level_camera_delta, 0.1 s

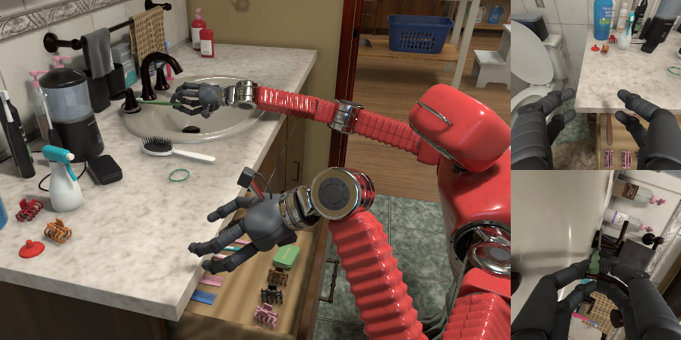R -256 508 1285, -96 15 25, -23 -93 -30, 6, tips 18 -12 147, 18 10 146, -18 5 145, -18 -4 145. L -74 455 537, -81 53 23, 27 0 96, 62, tips 18 39 147, 18 -39 147, -18 -39 147, -18 39 147. Camera 1392, 0 52 86, 100 1 0

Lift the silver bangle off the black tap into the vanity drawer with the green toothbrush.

R500500498488501504494t500532480i501457468m500462470r500539469 L500500500500500500501t500500500i500500500m500500500r500500500
